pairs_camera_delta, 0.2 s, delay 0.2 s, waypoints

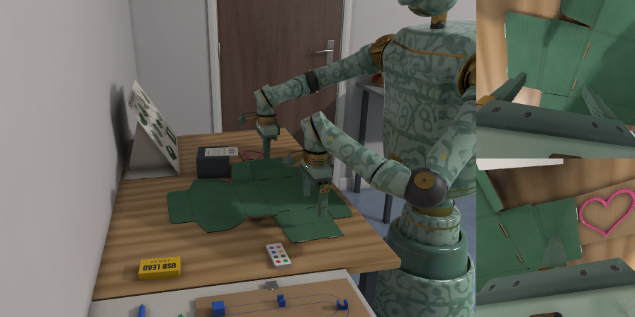R 102 -11 1473, 3 93 38, -20 -36 91, 0. L 208 118 1135, 2 93 37, -19 -36 91, 110. Base. Camera 595, -3 -93 -38

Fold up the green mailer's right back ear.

R: position x=+0 y=+0 z=+0 rotation rx=-0.2 ry=+0.3 rz=+0.4 | L: position x=+1 y=-2 z=+64 rotation rx=+0.2 ry=-0.6 rz=-0.4 | base forward=+0 left=+0 turn_left=+0.0
